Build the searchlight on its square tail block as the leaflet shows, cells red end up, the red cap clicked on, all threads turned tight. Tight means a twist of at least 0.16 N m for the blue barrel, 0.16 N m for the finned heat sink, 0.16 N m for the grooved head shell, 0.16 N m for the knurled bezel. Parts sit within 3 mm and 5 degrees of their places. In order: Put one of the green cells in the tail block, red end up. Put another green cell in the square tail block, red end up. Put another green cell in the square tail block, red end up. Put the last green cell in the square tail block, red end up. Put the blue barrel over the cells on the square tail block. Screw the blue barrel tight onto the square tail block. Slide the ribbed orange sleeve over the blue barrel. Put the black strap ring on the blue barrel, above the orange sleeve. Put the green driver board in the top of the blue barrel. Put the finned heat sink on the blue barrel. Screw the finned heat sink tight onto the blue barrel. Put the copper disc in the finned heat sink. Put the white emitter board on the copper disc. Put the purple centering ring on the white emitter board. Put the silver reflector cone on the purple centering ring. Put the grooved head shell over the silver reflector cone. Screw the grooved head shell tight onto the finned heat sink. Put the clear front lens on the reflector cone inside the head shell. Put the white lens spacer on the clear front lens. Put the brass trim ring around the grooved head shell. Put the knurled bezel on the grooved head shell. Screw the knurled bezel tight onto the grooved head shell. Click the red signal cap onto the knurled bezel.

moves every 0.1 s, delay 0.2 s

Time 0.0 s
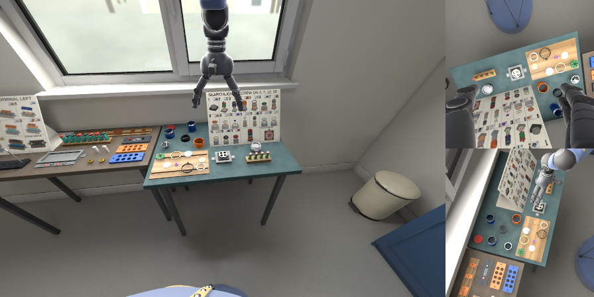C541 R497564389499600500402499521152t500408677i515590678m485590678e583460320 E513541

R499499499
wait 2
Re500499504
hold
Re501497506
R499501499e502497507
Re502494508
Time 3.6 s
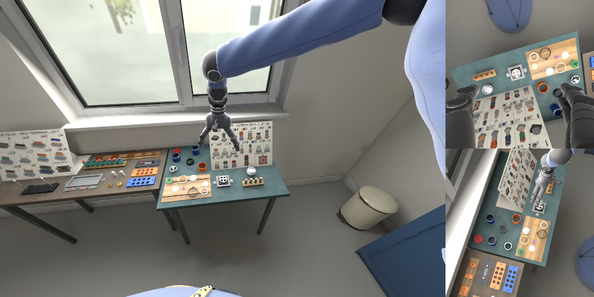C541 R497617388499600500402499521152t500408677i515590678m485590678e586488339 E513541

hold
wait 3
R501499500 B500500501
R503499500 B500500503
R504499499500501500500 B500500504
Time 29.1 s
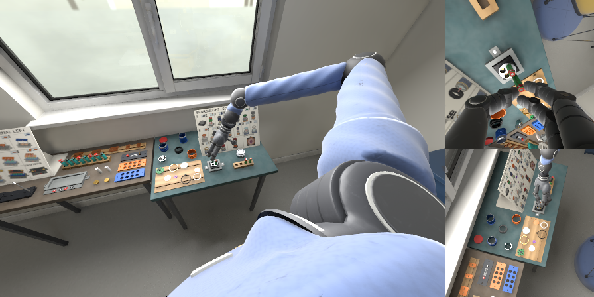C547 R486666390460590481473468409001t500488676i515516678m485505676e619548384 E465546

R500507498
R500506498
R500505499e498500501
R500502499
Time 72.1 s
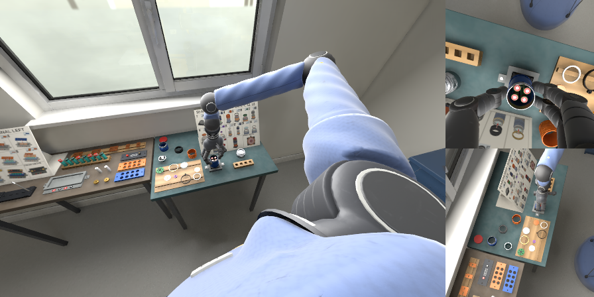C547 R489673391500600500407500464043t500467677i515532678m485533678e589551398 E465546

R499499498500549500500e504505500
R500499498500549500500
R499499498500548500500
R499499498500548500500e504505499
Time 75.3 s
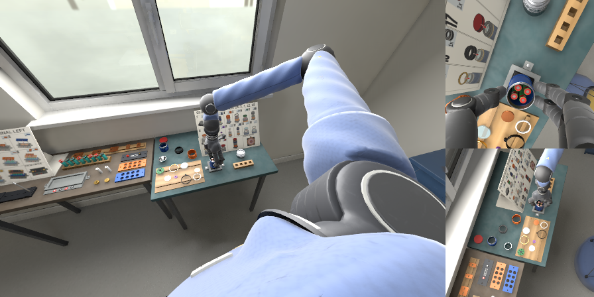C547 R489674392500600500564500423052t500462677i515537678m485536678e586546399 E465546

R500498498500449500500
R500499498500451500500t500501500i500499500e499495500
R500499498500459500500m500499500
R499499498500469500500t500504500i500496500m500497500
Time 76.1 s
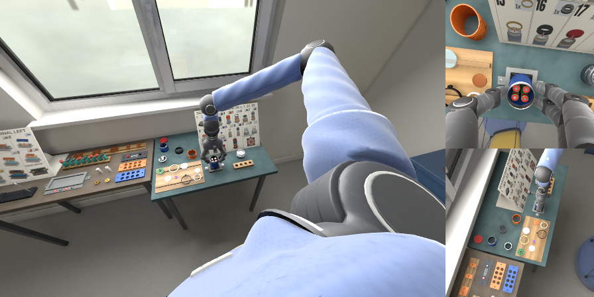C547 R489675391500600500594500533047t500465677i515534678m485534678e585543399 E465546

Rt500512497i500492498m500492498
Rt500514496i500490498m500490498
R500499499500502500500t500514496
R500499499500512500500i500490498m500490498
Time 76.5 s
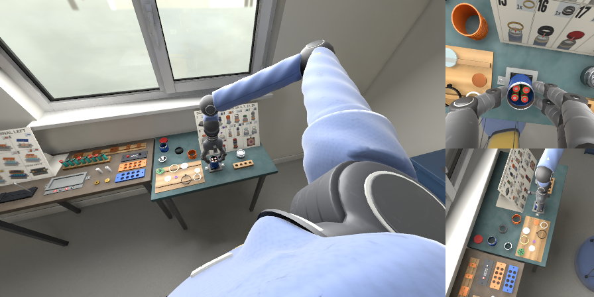C547 R489675391500600500594500533044t500466677i515533678m485533678e585543399 E465546

R500498499500524500500
R500499499500537500500
R500499499500546500500e505507499
R500499499500550500500
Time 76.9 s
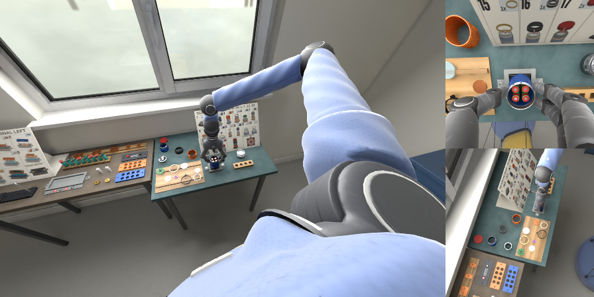C547 R489675391500600500599500510044t500467676i515533678m485533678e585544399 E465546

R500499499500550500500e504505500
R500499499500551500500
R500499499500551500500
R500499499501551500500e505507499
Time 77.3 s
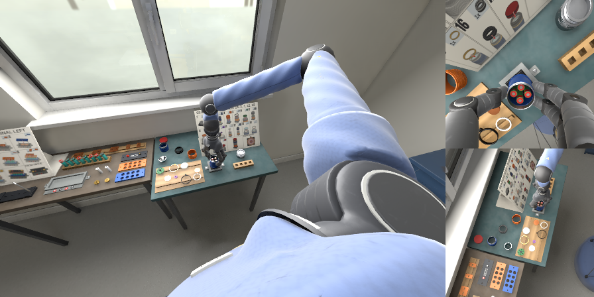C547 R489676391500600500581500442043t500467676i515533678m485533678e586547399 E465546

R500499499501550500500
R500499499500550500500
R500499499500551500500
R500499499500551500500
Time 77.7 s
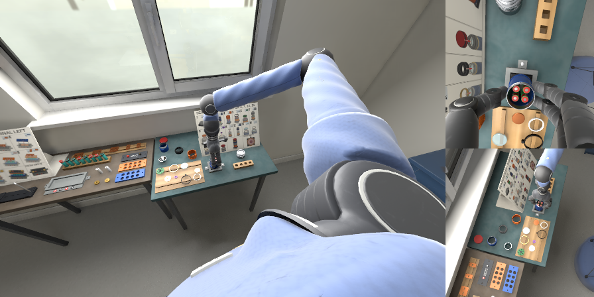C547 R489675392500600500521500402043t500467676i515532678m485533678e587548399 E465546

R500499499500551500500e504503499
R500499498500551500500
R500498498501549500500e502502499
R500499498501549500500
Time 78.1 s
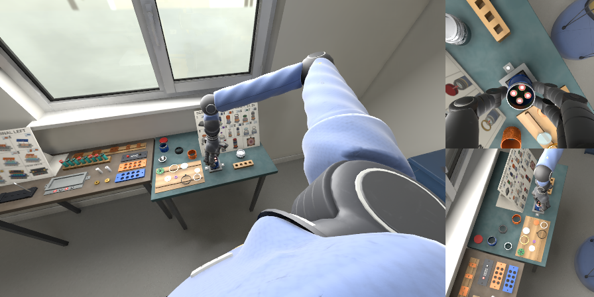C547 R489675392500600500450500414043t500467676i515532678m485533678e588551399 E465546

R500499498500549500500
R500499498500548500500e504506499
R500499498500548500500
R500499498500548500500e502504500
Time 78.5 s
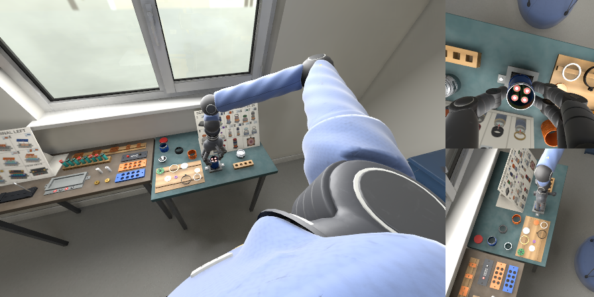C547 R489675392500600500406500467043t500467676i515532678m485533678e589553398 E465546

R500499498500549500500
R499499498500548500500
R499499498500548500500
R499499498500548500500
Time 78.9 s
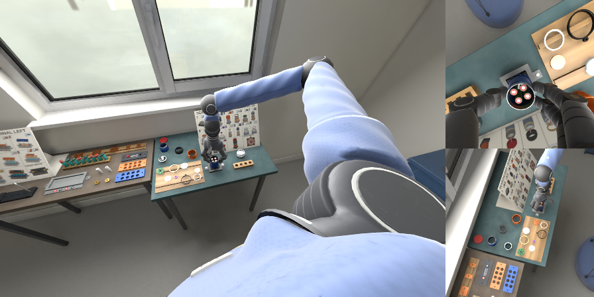C547 R489675391500600500407500536043t500467676i515532678m485533678e589554398 E465546

R499499498500545500500
R499499499500537500500e500499500
R499499499500526500500t500508499i500494499m500494499
R499498499500513500500t500501500i500499500m500499500
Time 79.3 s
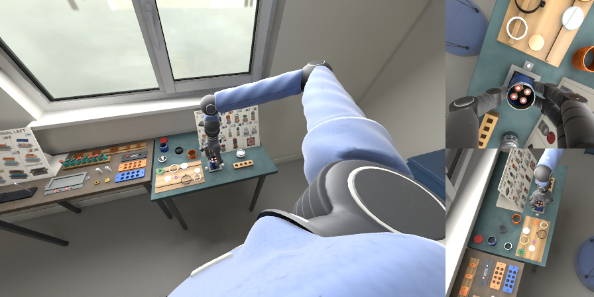C547 R489676391500600500449500586043t500467676i515532678m485533678e590558398 E465546

R500498499500499500500t500499500i500501500m500501500
R500498499500483500500t500498500i500503500m500503500
R500498499500470500500t500498500i500503500m500503500e500497500
R500498499500460500500
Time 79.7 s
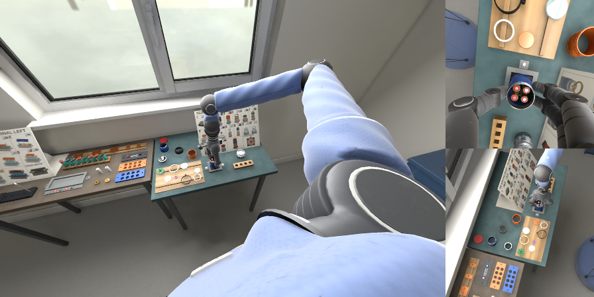C547 R489675391500600500459500591047t500465677i515534678m485534678e590557398 E465546

R500498499500454500500
R501498499500452500500e500496501
R501499500500452500500i500501500
R500498500501452500500t500499500
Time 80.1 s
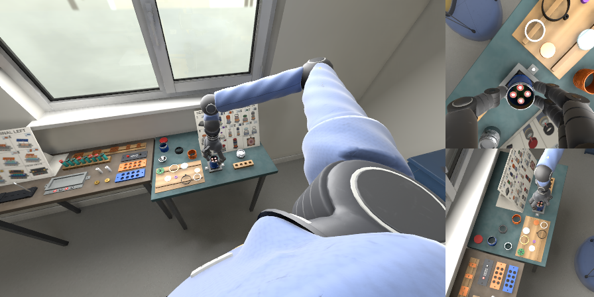C547 R489675391500600500415500553051t500463677i515536678m485536678e590556398 E465546

R500499499500451500500e500497500
R499498499500451500500
R499498499500452500500
R499498499501452500500e498497500
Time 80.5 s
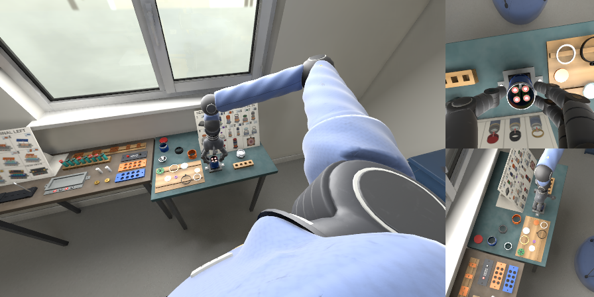C547 R490675391500600500401500485052t500462677i515537678m485536678e589553398 E465546

R500499500501451500500
R499498500500451500500e498496500
R500499499500452500500
R499498499500451500500e499496500
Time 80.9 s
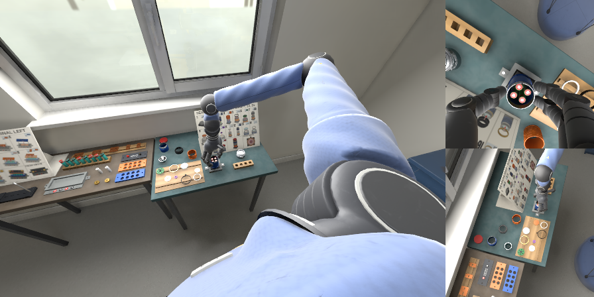C547 R489675392500600500434500425052t500462677i515537678m485536678e589552398 E465546

R499498499500451500500
R498499499500450500500e497493501
R499499498501449500500
R499498498501449500500
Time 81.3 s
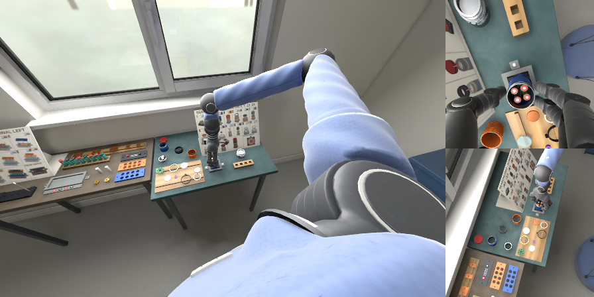C547 R489674392500600500499500400052t500462677i515537678m485536678e588549399 E465546

R500499498500450500500
R499498499500450500500e500496500
R500498499500449500500
R499498498500449500500e499495500
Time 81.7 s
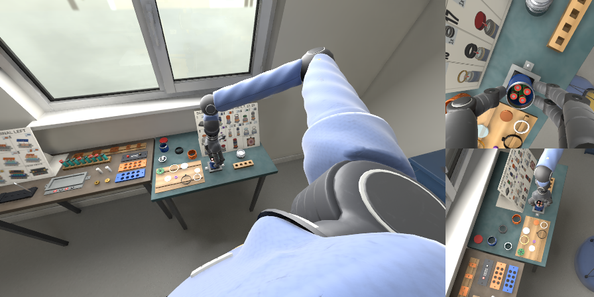C547 R489675392500600500567500425052t500462677i515537678m485536678e587548399 E465546

R500499498500449500500
R500498498501449500500t500501500i500498500m500499500e498494500
R500498498501455500500
R500499498500465500500
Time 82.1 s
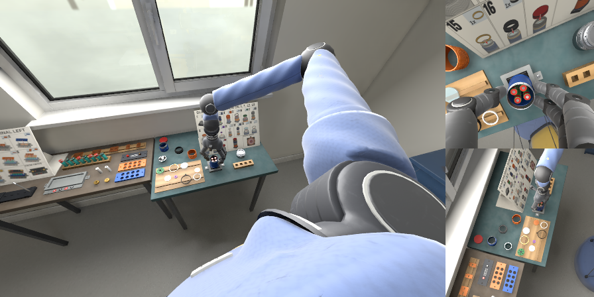C547 R489675391500600500600500490052t500462677i515537678m485536678e586545399 E465546

R500500498500479500500t500506500i500494500m500495500
hold
Rt500500499i500499500m500495500
R500499499t500504499i500497499m500498500
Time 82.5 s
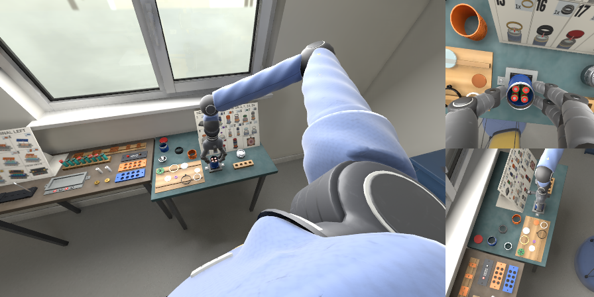C547 R489675391500600500594500533046t500465677i515533679m485534678e585544399 E465546

Rt500510497i500493498m500495498
Rt500515496i500490497m500491497
Ri500490497
R500498499500503500500m500491498
R499498499500513500500
R499498499500526500500i500490498e500501500
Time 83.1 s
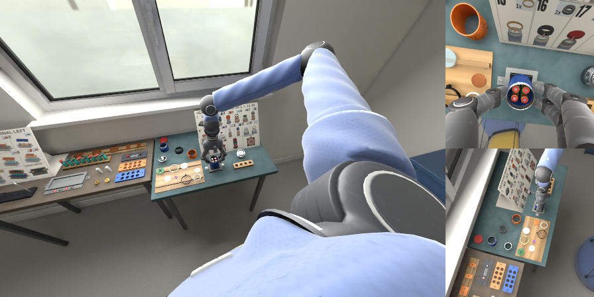C547 R489676391500600500595500533044t500466676i515532678m485532678e585544399 E465546

R500498499500538500500
R500498499500545500500
R500499499500549500500e504508499
R500498499500550500500
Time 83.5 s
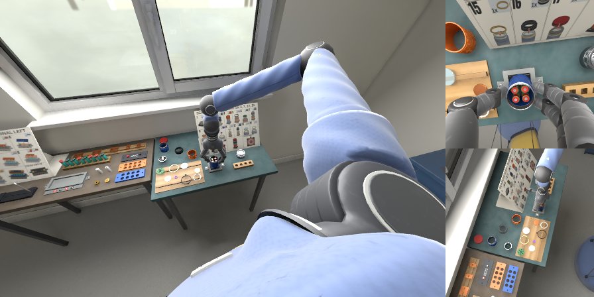C547 R489676391500600500600500500044t500466676i515532678m485532678e585544399 E465546

R500498499500550500500
R500499500500549500500e503506500
R500499500500550500500
R500498499501550500500
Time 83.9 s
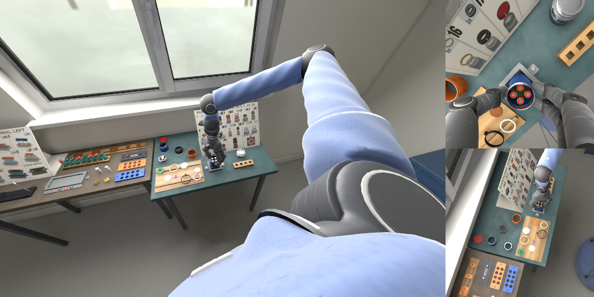C547 R489675391500600500575500434044t500466676i515532678m485532678e587546399 E465546

R500499499501549500500e504507498
R500498499500549500500
R500498499500549500500e503505499
R500498499500549500500
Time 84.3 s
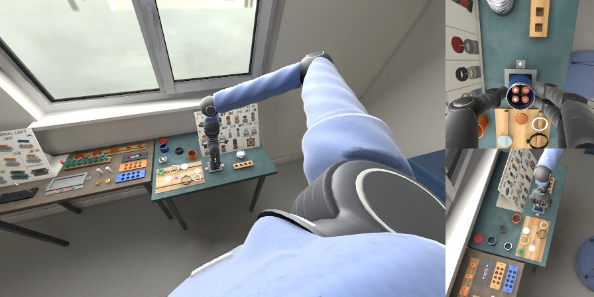C546 R489676392500600500513500401044t500466676i515532678m485532678e587550399 E465546

R500499498500550500500
R500499498500550500500
R500499499500547500500
R500498499500541500500
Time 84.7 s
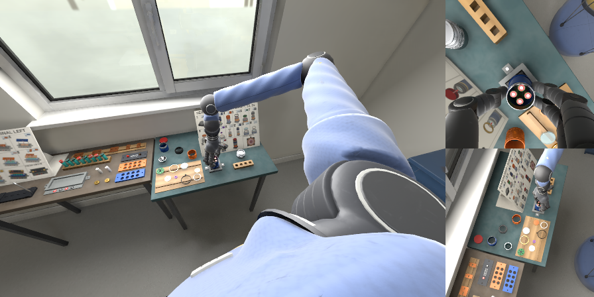C547 R489676392500600500445500417044t500466676i515532678m485532678e588552399 E465546

R500498499501533500500
R500499498501524500500e500497501
R500499498500519500500
R499498499500517500500
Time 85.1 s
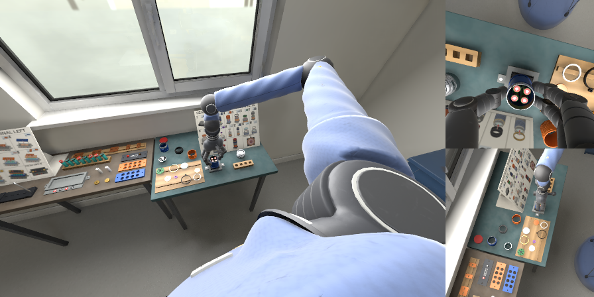C547 R489675392500600500407500462044t500466676i515532678m485532678e589555398 E465546

R500499499500516500500
R500498499500516500500
R500498499500516500500
R499498499500517500500e501500500
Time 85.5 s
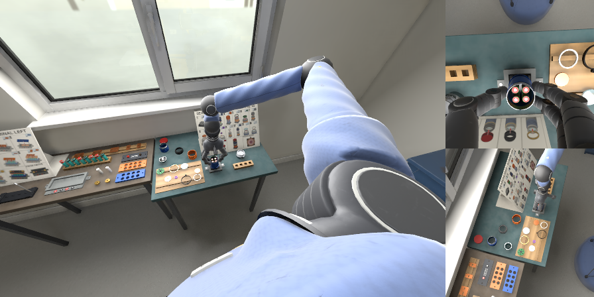C547 R489676391500600500401500488044t500466676i515532678m485532678e589555398 E465546

R499498499500517500500
R499498499500517500500
R500499498500517500500
R500499498501517500500
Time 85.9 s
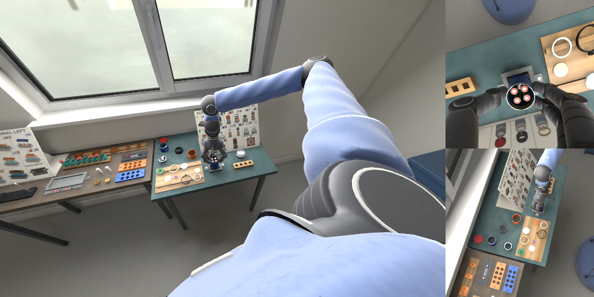C547 R489676391500600500401500512044t500466676i515532678m485532678e589554398 E465546

R500498499501515500500
R500498499500511500500
R500498499500500500500
hold
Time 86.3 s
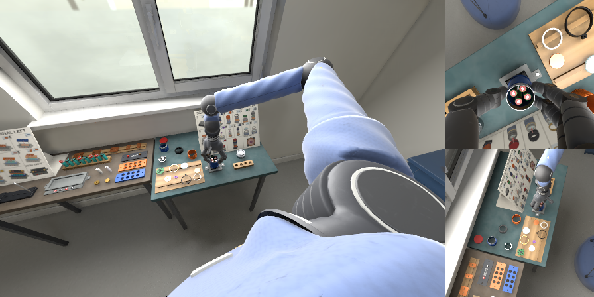C547 R489676391500600500406500534043t500466676i515531678m485532678e590555398 E465546

hold
hold
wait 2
Rt500506499i500496499m500495499
Rt500499500i500501500m500501500
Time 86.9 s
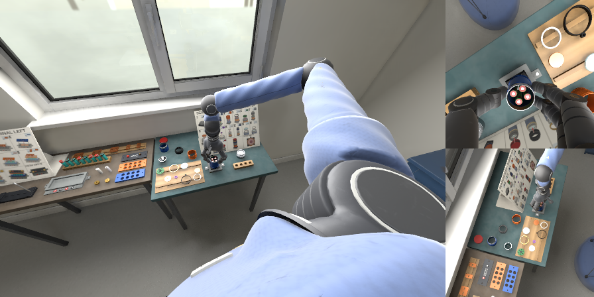C547 R489676391500600500406500534043t500466676i515532678m485532678e590556398 E465546

Rt500498500i500502500m500502500
Rt500497500i500503500m500503500
Rt500497500i500503500m500503500
hold
Ri500503500
Ri500502500
R500492498t500494500i500506500m500506500e501493500
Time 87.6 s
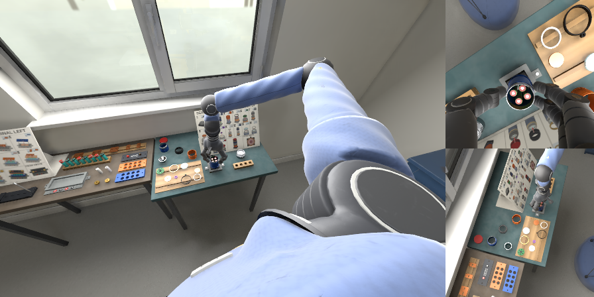C547 R489676391500600500406500534052t500462676i515536678m485536678e590556398 E465546

R500480499
R497471500500501500500e499469500
R494471501500502500500i500502500e493465500
R481475509500507500500e482471504
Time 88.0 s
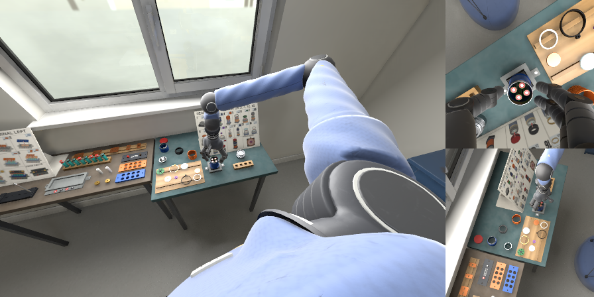C547 R489672391499600500406499534062t500457676i515541678m485541678e590553398 E465546

R467485518500513499500e467488509
R454494526500518499500e454496512
R449506527500520499500e451506512
R447510528500521500500e450510510
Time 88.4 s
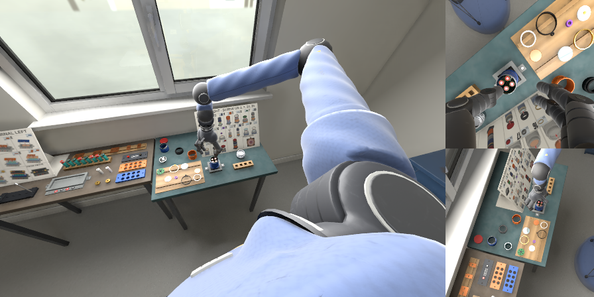C546 R479664397500600500411500546064t500456676i515542678m485542678e582542400 E465546

R448513527501520501500e451513508
R456519523501517501500e455515505
R467522518501513501500
R481521510501508501500
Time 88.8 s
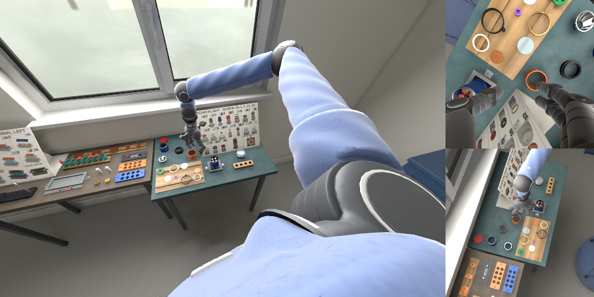C547 R459668409500600499428501570064t500456676i515542678m485542678e561544404 E465546

R492514504
R499508499
hold
R500499499
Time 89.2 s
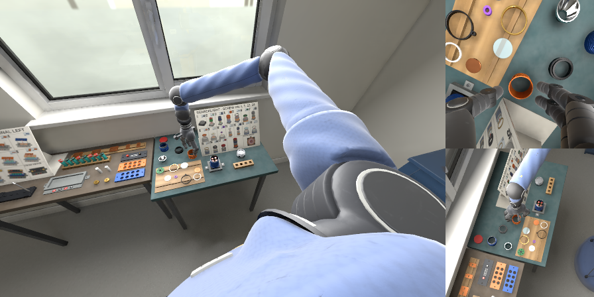C547 R452675413500600500436501577064t500456676i515542678m485542678e550548405 E465546

hold
R500499499
hold
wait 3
R501509500
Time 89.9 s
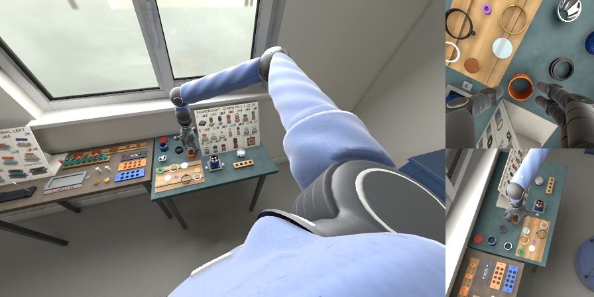C547 R452676413500600500435500576064t500456676i515542678m485542678e551549405 E465546

R501518501
R501520500
R499514499
R499507499
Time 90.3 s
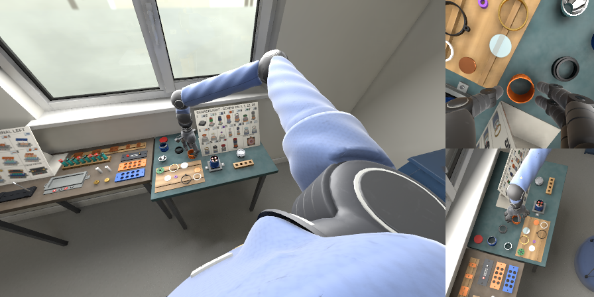C547 R452681413500600500435500576064t500456676i515542678m485542678e550551405 E465546

hold
hold
Rt500504500i500496500m500496500
Rt500505500i500495500m500495500
Rt500505500i500495500m500495500
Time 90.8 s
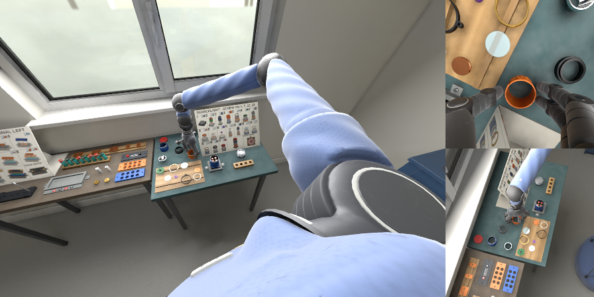C547 R452684413500600500435500576064t500456676i515542678m485542678e550554405 E465546

Rt500505500i500495500m500495500
Rt500505500i500495500m500495500
Rt500500501i500499500m500495500
Rt500501500i500499500m500499500
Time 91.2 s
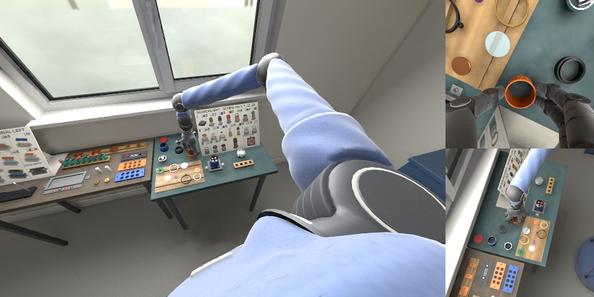C547 R452684413500600500435500576053t500461677i515537678m485537678e550554405 E465546

Rt500505499i500496499m500498499
Rt500509498i500494499m500496499
Rt500509498i500493499m500495499
Rt500509498m500494499
Ri500493498m500493499
hold
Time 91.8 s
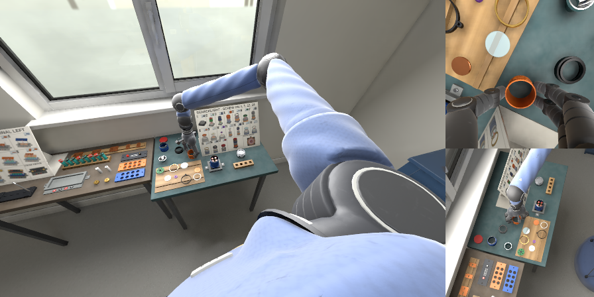C547 R452684413500600500435500576050t500463677i515536678m485535678e550554405 E465546

hold
R501488498
R502475497500499499500
R507461494500497499500e511477500
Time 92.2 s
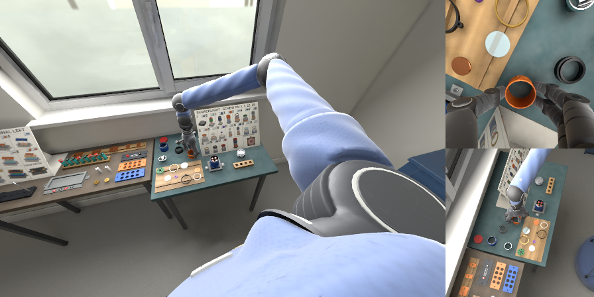C547 R452684413500600500435500576049t500463677i515535678m485535678e550554405 E465546

R515454490500494500500e520472498
R526454485500490500500e531472496
R535462479500487499500
R542470476500484499500
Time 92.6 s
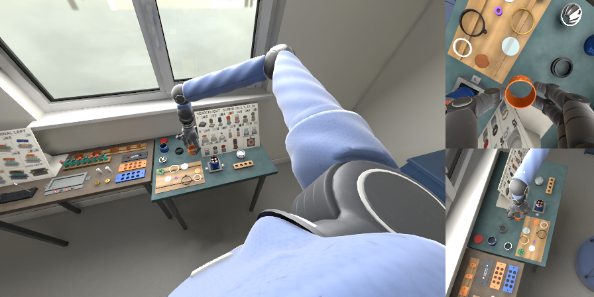C547 R456669411499600501431499572049t500463677i515536678m485535678e555546404 E465546

R546479473499482499500e546489492
R548489471499480499500e544482490
R547496472499481499500e540483488
R540503476499484499500e534497490
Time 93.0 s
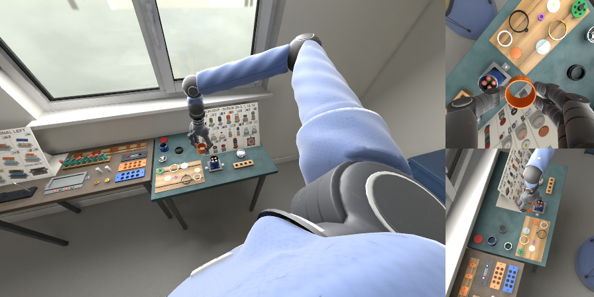C547 R474658401499600501416499554049t500463677i515535678m485535678e573539401 E465546

R530506481499488499500e527507493
R516508490499493499500e513506497
R506509495
R500505499
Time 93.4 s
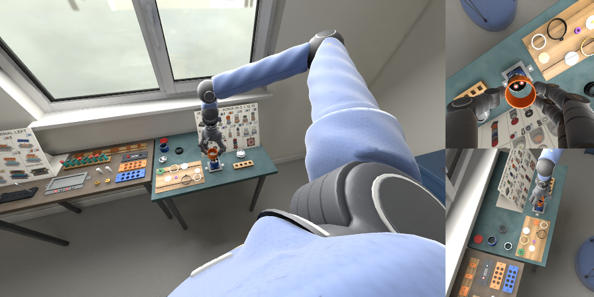C546 R488660392500600501406499535049t500463677i515535678m485535678e587536398 E465546

hold
R500500498
hold
hold
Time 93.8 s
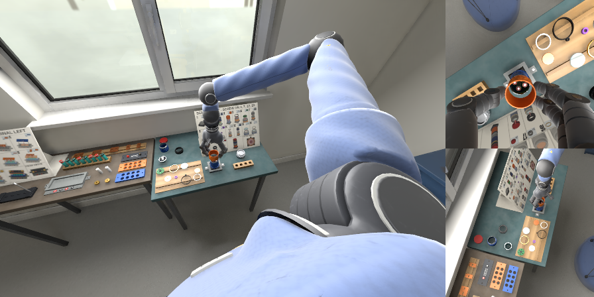C547 R489662392500600500406500534049t500463677i515535678m485535678e588537398 E465546

hold
R500500497
R500502496501500500500
R500505497
R500507498
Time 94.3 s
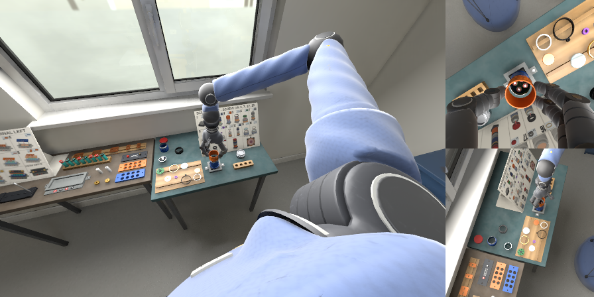C547 R489663391500600500406500534049t500463677i515535678m485535678e588537398 E465546

R500507499
R500506499
R500504499
R500502499
